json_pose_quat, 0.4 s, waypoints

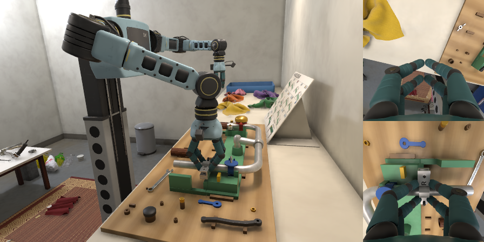R 475 -363 77, -1 0 -100, -100 0 1, 15, tips 19 -15 130, 19 16 130, -19 14 130, -19 -12 130. L 405 368 204, 0 0 -100, 25 -97 0, 0, tips 19 10 130, 19 -6 127, -19 -7 128, -19 9 128. Base. Camera 597 -934 364, -30 92 -26, 95 30 -6
{"right": {"position": [0.475, -0.363, 0.077], "rotation": [0.004, 0.709, -0.705, -0.006], "gripper": 0.015, "thumb": [0.019, -0.015, 0.130], "index": [0.019, 0.016, 0.130], "middle": [-0.019, 0.014, 0.130], "ring": [-0.019, -0.012, 0.130]}, "left": {"position": [0.405, 0.368, 0.204], "rotation": [0.001, -0.992, -0.126, 0.002], "gripper": 0.000, "thumb": [0.019, 0.010, 0.130], "index": [0.019, -0.006, 0.127], "middle": [-0.019, -0.007, 0.128], "ring": [-0.019, 0.009, 0.128]}, "base": [0.000, 0.000, 0.000]}

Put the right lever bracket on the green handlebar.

{"right": {"position": [0.483, -0.363, 0.077], "rotation": [0.003, 0.709, -0.705, -0.003], "gripper": 0.000, "thumb": [0.019, 0.008, 0.118], "index": [0.019, -0.019, 0.109], "middle": [-0.019, -0.019, 0.109], "ring": [-0.019, 0.020, 0.108]}, "left": {"position": [0.404, 0.368, 0.204], "thumb": [0.019, -0.017, 0.111], "index": [0.019, 0.029, 0.097], "middle": [-0.019, 0.029, 0.097], "ring": [-0.019, -0.027, 0.098]}}
